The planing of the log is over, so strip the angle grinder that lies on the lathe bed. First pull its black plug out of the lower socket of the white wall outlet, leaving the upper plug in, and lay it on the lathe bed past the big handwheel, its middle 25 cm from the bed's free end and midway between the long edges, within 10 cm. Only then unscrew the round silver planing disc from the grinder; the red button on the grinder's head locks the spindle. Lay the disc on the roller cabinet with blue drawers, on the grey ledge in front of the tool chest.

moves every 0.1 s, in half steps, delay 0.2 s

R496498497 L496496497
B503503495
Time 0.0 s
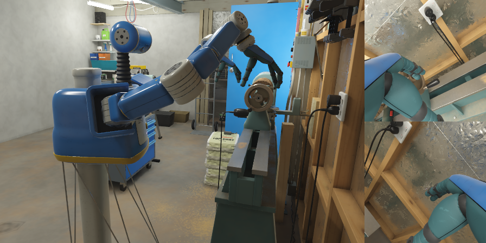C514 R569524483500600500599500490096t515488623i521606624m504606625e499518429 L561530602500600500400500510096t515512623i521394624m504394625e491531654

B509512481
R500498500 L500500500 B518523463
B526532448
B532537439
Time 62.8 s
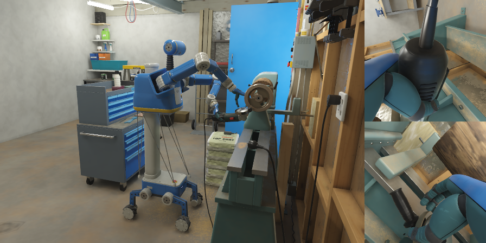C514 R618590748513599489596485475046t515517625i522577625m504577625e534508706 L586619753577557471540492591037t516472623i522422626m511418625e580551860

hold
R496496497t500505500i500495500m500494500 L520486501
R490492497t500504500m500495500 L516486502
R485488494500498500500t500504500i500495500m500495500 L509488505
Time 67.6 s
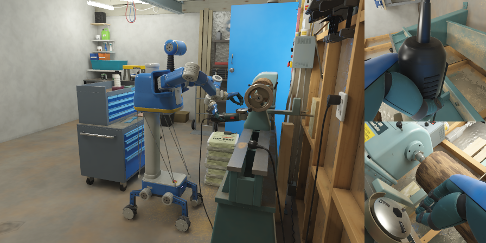C514 R611584733567574507569434529000t515544623i522554625m504549625e513523668 L585619755578558476534494594037t525474623i519424626m509421625e580554861

Re502502500 L521482493e503490496
Re502504500 L525482491e500498500
Re502504500 L529484494e500498500
Ri500498500e502504500 L529484494e500500502
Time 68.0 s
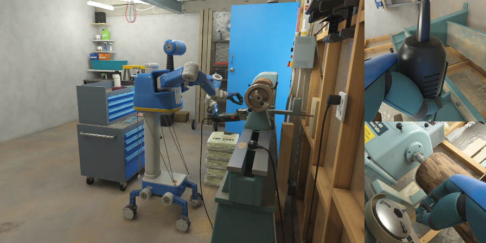C514 R610584733568573507569434529000t515544623i522554625m504549625e513523668 L586619754578558475535494594036t526474623i520424626m509421625e580552860

Le499494504
hold
Rt500503499
hold
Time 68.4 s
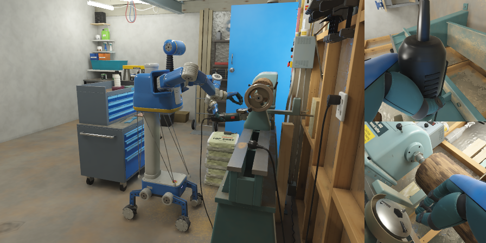C514 R610584733568573507569434529000t515544624i522554626m504549625e513524668 L586618754577558474535494593036t527474623i520424626m509421625e580552860

R502502500t500502500m501500500
R506504503498500500500t500498500i500500499m500503500
R509508507498498500500t500492501i500504500m500508501
R513512510496496499500t500490500i500505500m500509500
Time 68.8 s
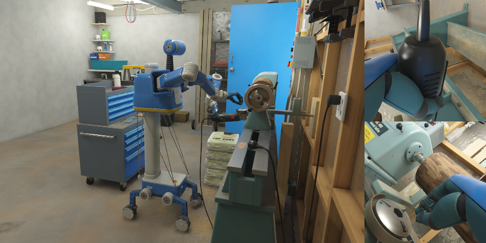C514 R611584733568573507569434530000t515544624i522554626m504550625e514524668 L586618754578558474535494593036t528474623i520424626m509421625e580552860

R514514512496496499500t500491500i499507500m500509500
R514516512494496499500t500494500e520502515 L531486496
R513516512494496501500
R511516508
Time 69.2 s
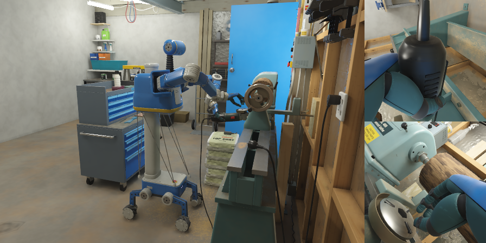C514 R613587736568573506568434533012t515534624i521561625m504561625e517525670 L586618754577558474535494593036t528474623i520424626m509421625e580552860

R509518505498498500500
R506520501
R504516499
R505518497
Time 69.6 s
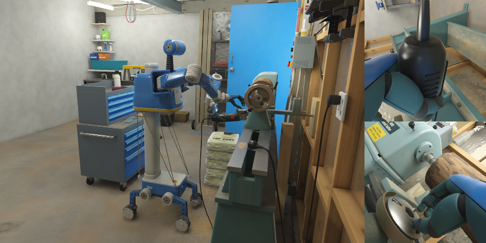C514 R614590737568573506567435536013t515534624i521562625m504562625e519527671 L586618754578558474535494593036t528474623i520424626m509421625e580552860

R506516497500500502500
Rt501495502
R508512499t501493503
Rt501491503
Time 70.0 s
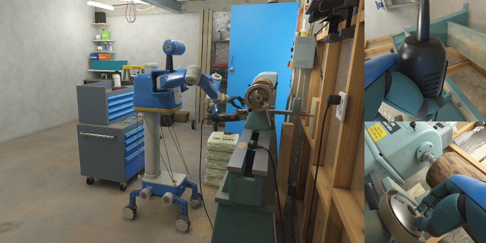C514 R614591737568573505567435536009t515538622i521562625m504562625e520528671 L586618754578558474535494593036t528474623i520424626m509421625e580552860

Rt501489503
R508512497t502488503
R520510489t502487503
R533508478t502486503
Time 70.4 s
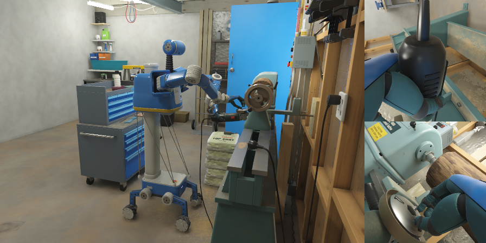C514 R614591737568573505567435536009t515538623i521562625m504562625e520528671 L586618754578558474535494593036t528474623i520424626m510421625e580552860

R548508474t501486503e509510505
R555508481t499486503
R557510496t498486503
R553512507t498486503
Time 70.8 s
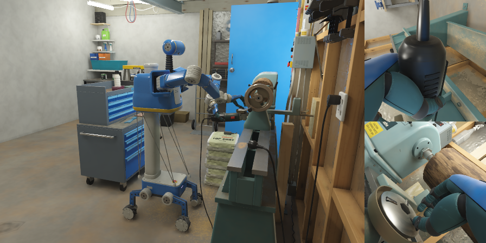C514 R622589733568573506567435536012t517535624i521562625m504562625e521528672 L586618754578558475535494594036t528474623i520424626m510421625e580552860

R550514519t497485502
R545516526
R538518535t497484502e535508537
R527520540e533506537
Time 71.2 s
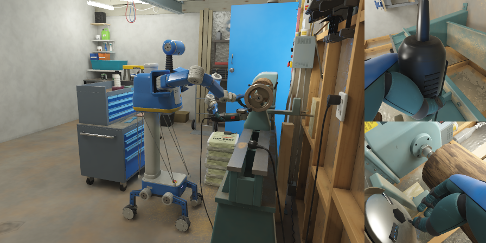C514 R628588737568573506567435536013t516534624i521562625m504562625e526529677 L586618754578558475535494594036t528474623i520424626m510421625e580552860

R514524542t498485503e530506534
R504524545
R490526541
R481524536
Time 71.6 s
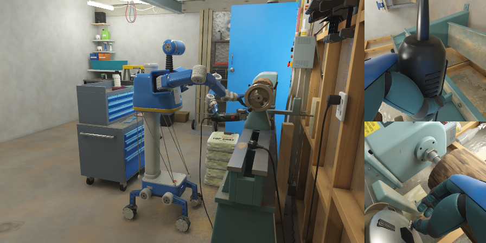C514 R630589745568573505567435536014t512533624i521562625m504562625e531528683 L586618754577558474536495593036t529474623i520424626m510421625e580552860

R481522524t504485502
Rt506484502
hold
Rt506483503
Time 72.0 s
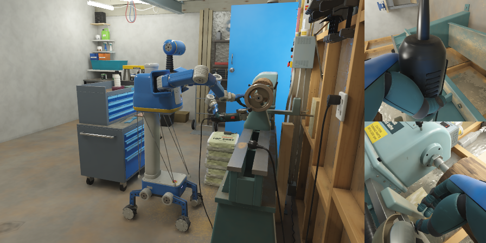C514 R628590750568573505567435536013t511534624i521562625m504562625e532528684 L586619754577558473536496593036t529474623i520424626m510421625e580552860

Rt506483503
R490516503t506483503
R473520508t506483503e498500498
R456522508e495500493
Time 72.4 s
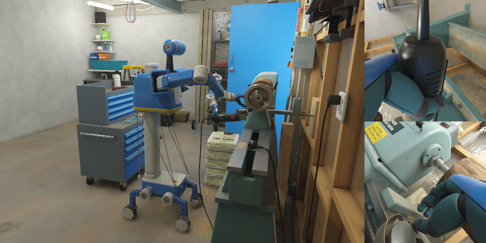C514 R627590751568573505567435536014t515533624i521562625m504562625e532528684 L586619754577558473536496593036t529474623i520424626m510421624e580552860

R450522499e488500484
R450520483e481504473
R456518470t502482503e474504466
R463516459t501481503e471504464
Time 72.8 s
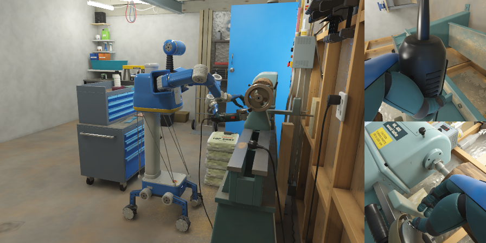C514 R618591750568573506567435536013t518534624i521562625m504562625e529527682 L586619754577558473536496593036t529474623i520424626m510421625e580553860

R475516450t499481502e469504463 L531484496499494490500
R490514444t497480502e470508466
R504512440t496479502e472508468
R520510442t493479503e479508477
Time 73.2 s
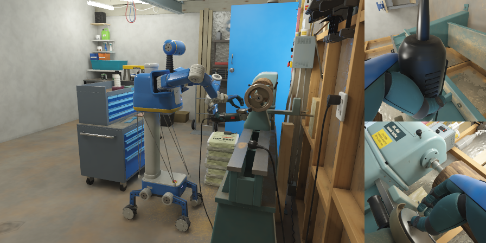C514 R613591743568573506567435536013t521534624i521562625m504562625e523527675 L586618754577558474536494593036t529474623i520424626m510421625e580552860

R536510446t492480502e488506486
R549512454t490483502
R561514470t491486501
R564514489t494489501
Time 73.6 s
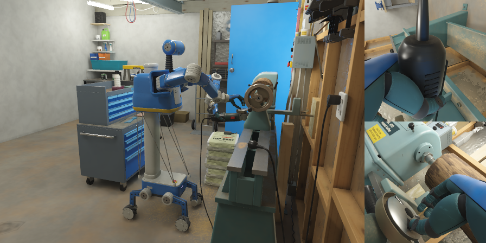C514 R616589735568573506567435536020t516527625i521562625m504562625e520526672 L586618754578558475535494593036t529474623i520424626m510421625e580552860

R560512506t499490501
R552512519t502492502e536514531
R544512532t506494502e538512535
R532512545t508495502e535508537 L531486498
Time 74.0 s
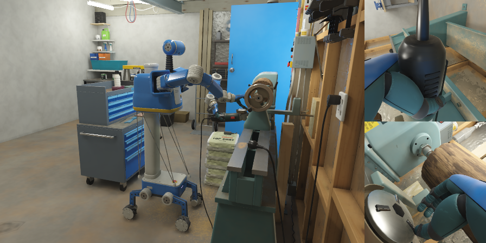C514 R627589734568573505567435536021t506526624i521562625m504562625e524528676 L586618754578558475535493593036t529474623i520424626m510421625e580551859

R521514553t511495502e533508537
R506516557t513495502e528508532
R488516559t515495502e522504527
R470516556t516493502e515500520
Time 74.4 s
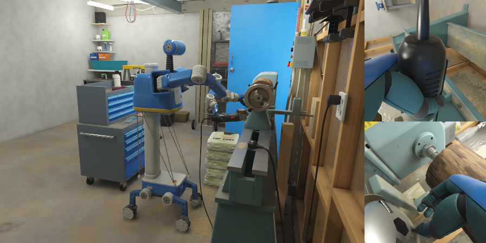C514 R632589742568573505567435536015t506532624i521562625m504562625e530528682 L586619754577558473536495593036t530474623i520424626m510421624e580552860

R459518547t515490502e508496513
R464516529t511488502
R478514513
Rt504487502
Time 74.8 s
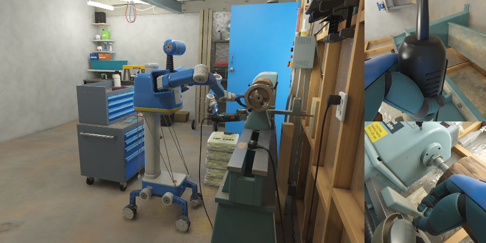C514 R626590751568573505567435536012t520535624i521562625m504562625e532527685 L586618754577558473536495593036t530474623i520424626m510421624e580552860

Rt502488502
Rt501487502
R498510502t500487502
R486512502t499487502
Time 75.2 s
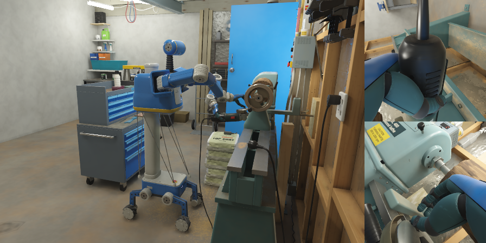C514 R626590751568573505567435536012t520534624i521562625m504562625e532527685 L586618754577558473536495593036t530474623i520424626m510421624e580552861

R471514502t498486503
R462514497t498486503
R461512491t497486503
R464512481t497485503e485498480
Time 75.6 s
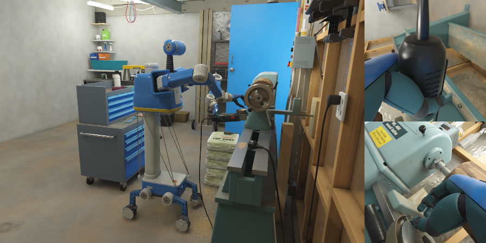C514 R621591752568573506567435536012t519535624i521562625m504562625e531527684 L586618754577558473536495593036t530474623i520424626m510421624e580552860

R467512473t496484502e481498477
R474510466t496484502e478498473
R479510463t495484502e478502473
R490510470t494484502
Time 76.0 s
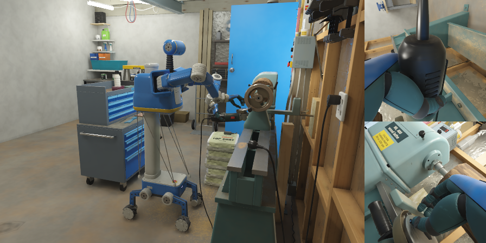C514 R615591749568573506567435536013t518534624i521562625m504562625e527526680 L586618754577558473536495593036t529474623i520424626m510421624e580552860

hold
Rt494485502
R503512490
hold
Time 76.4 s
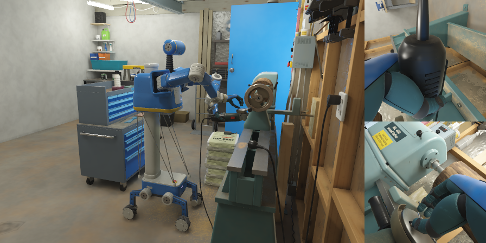C514 R613591747568573506567435536014t516533624i521562625m504562625e525525677 L586618754577558474536494593036t529474623i520424626m510421624e580552860

R503510480t495486502
R503510466t495486502
R505508452
R513506447t494487502
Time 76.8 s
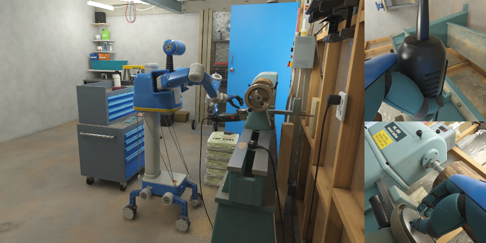C514 R612591745568573506567435536015t516532624i521562625m504562625e524525676 L586618754577558474536494593036t529474623i520424626m510421624e580552860

R523506449e484506484
R532504456e491504491
R537494469t501504500e498504498
R537492479t503507499e506506503
